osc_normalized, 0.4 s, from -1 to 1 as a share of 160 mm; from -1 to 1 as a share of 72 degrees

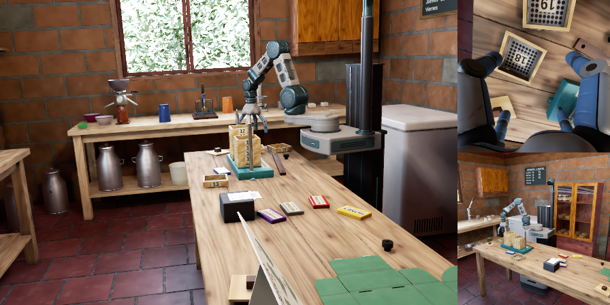R 300 -418 142, 0 1 -100, 59 81 1, 144, tips 0 -81 157, 82 0 158, 0 82 158, -82 0 158. Base. Camera 1103 1839 567, -27 -94 -22, -96 29 -5

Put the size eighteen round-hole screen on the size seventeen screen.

[-0.131, -0.212, -0.382, 0.001, 0.001, -0.013, -0.80, 0.000, 0.000, 0.000, 0.000, 0.000, 0.000, 0.000, 0.000, 0.000, 0.000, 0.000, 0.000, 0.000, 0.000, 0.000]
